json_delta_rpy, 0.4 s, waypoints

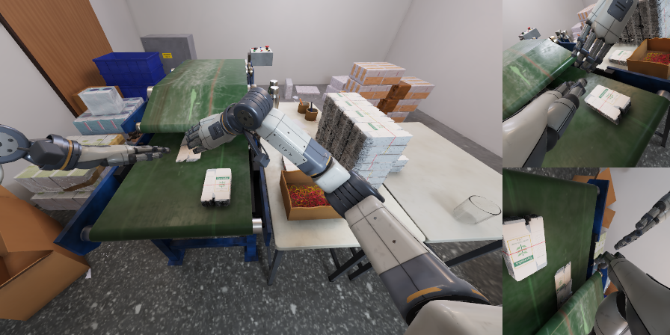R 557 70 247, 82 0 -57, -20 94 -29, 96, tips 15 -36 106, 21 130 107, 4 130 108, -13 131 105, -31 124 85. L 421 260 215, -6 -26 -96, -89 46 -7, 30, tips 56 -104 74, 27 -144 97, 5 -154 102, -18 -145 97, -40 -123 85. Camera 122 -4 540, 72 -3 -69, -5 -100 0

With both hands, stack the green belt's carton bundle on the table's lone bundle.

{"right": {"position": {"x": -13.3, "y": 34.6, "z": -15.4}, "rotation": {"roll": 14.9, "pitch": 6.8, "yaw": -11.4}, "thumb": {"thumb_x": -0.1, "thumb_y": -0.1, "thumb_z": -0.1}, "index": {"index_x": -0.1, "index_y": 0.3, "index_z": 0.1}, "middle": {"middle_x": 0.1, "middle_y": -0.5, "middle_z": 0.5}, "ring": {"ring_x": 0.0, "ring_y": -0.5, "ring_z": 0.4}, "little": {"little_x": -0.4, "little_y": 1.1, "little_z": -1.5}}, "left": {"position": {"x": -2.2, "y": -4.6, "z": -11.4}, "rotation": {"roll": 6.3, "pitch": 0.5, "yaw": -6.3}, "grip": 0.32, "thumb": {"thumb_x": 0.2, "thumb_y": 0.3, "thumb_z": -0.2}, "middle": {"middle_x": 0.1, "middle_y": 0.0, "middle_z": 0.0}, "ring": {"ring_x": 0.1, "ring_y": 0.6, "ring_z": 0.7}, "little": {"little_x": -0.1, "little_y": 0.2, "little_z": -0.2}}}
